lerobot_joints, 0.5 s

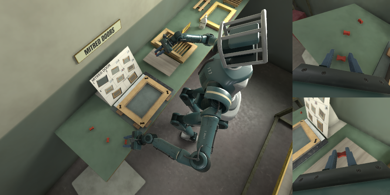R joints 26 45 -27 116 -122 58 -3, 513 -161 97, 59 54 -60, 68 -73 0, 27. L joints 104 98 -133 107 -163 30 80, 441 561 30, 74 29 -61, 36 -93 -1, 44. Torso joints 277. Base. Camera 240 709 1131, 17 -41 -90, -92 -40 1
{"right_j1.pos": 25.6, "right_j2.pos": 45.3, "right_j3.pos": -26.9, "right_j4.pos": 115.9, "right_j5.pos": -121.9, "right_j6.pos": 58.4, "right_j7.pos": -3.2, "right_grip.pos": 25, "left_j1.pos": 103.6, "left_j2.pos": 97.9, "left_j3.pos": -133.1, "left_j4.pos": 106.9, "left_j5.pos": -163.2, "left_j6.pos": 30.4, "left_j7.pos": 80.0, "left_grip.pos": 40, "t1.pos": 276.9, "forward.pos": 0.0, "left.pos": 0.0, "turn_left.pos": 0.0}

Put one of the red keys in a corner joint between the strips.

{"right_j1.pos": 25.6, "right_j2.pos": 45.3, "right_j3.pos": -26.9, "right_j4.pos": 115.9, "right_j5.pos": -121.9, "right_j6.pos": 58.5, "right_j7.pos": -3.2, "right_grip.pos": 0, "left_j1.pos": 114.2, "left_j2.pos": 99.0, "left_j3.pos": -143.2, "left_j4.pos": 106.5, "left_j5.pos": -164.5, "left_j6.pos": 30.6, "left_j7.pos": 79.3, "left_grip.pos": 4, "t1.pos": 276.7, "forward.pos": -0.1, "left.pos": -0.1, "turn_left.pos": 0.0}
